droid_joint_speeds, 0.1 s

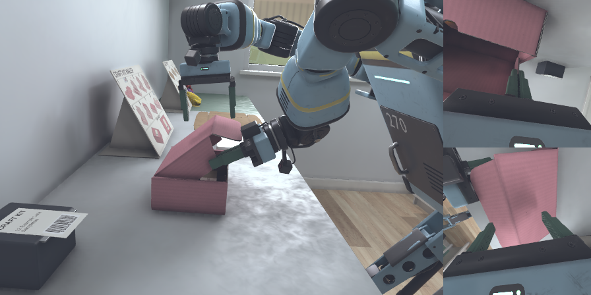R joints 133 5 -97 60 110 -96 -34, 570 -16 196, -14 0 -99, 99 -1 -14, 98. L joints 141 16 -132 125 -153 81 135, 547 91 115, 88 1 -47, -4 100 -6, 2. Torso joints 366. Base. Camera 536 795 343, 0 -96 -27, -100 -2 6

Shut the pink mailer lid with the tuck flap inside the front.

[-0.25, -0.31, 0.01, -0.82, 0.16, -0.38, -0.41, 0.06, 0.00, 0.00, 0.00, 0.01, 0.00, 0.02, 0.01, 1.00, 0.000, 0.000, 0.000, 0.00]
